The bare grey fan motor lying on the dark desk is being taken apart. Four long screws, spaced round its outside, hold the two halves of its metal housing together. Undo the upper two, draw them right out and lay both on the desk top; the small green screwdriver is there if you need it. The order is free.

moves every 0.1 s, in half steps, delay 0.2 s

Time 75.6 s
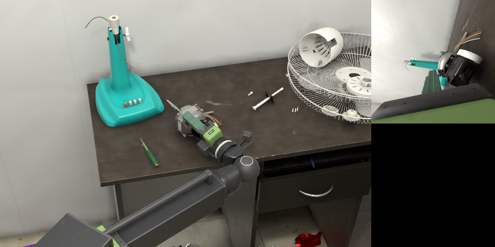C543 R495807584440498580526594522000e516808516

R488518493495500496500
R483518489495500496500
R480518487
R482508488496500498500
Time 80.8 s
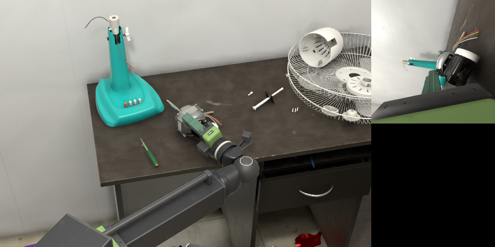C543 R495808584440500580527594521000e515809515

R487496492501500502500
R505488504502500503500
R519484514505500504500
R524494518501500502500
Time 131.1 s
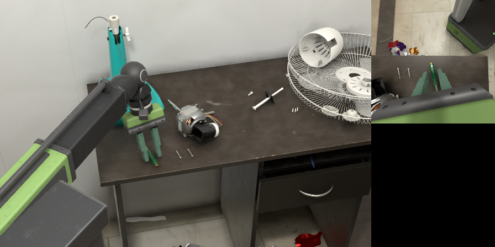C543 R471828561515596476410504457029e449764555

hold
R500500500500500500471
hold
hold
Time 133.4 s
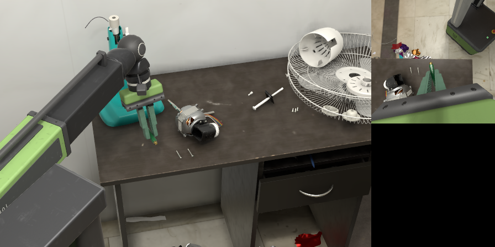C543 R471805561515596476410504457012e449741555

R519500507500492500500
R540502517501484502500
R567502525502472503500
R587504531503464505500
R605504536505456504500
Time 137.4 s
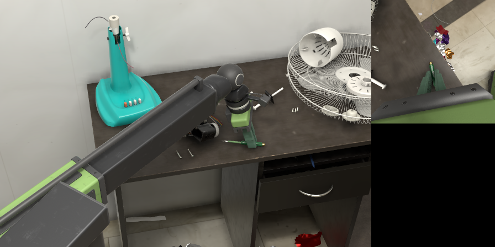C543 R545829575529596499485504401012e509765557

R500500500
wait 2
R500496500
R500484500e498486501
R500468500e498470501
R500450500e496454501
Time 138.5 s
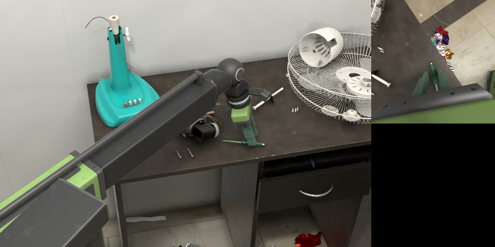C543 R545822575529596499485504401028e508756557

R500426500e498438501
R500426500e500438500
R499428498e500438500
R499434498e504438499
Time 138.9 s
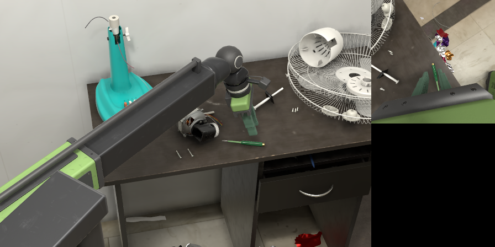C543 R545811575530595499485504401028e508746557

R500448500e507446500
R500468500
hold
hold
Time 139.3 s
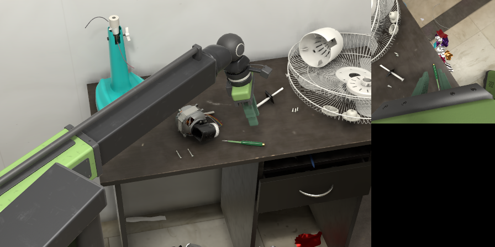C543 R545802575529596499485504401028e509737557

hold
hold
hold
hold
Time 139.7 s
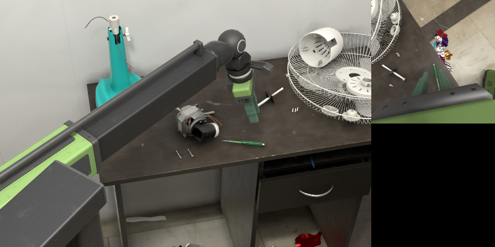C543 R545801575529596499485504401028e509737557

hold
hold
hold
hold
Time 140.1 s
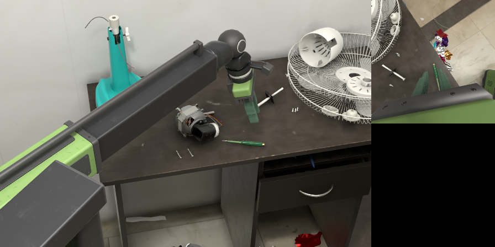C543 R545801575529596499485504401028e509737557

hold
hold
hold
hold
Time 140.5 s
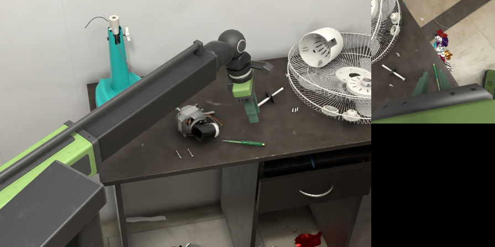C543 R545801575529596499485504401028e509737557

done
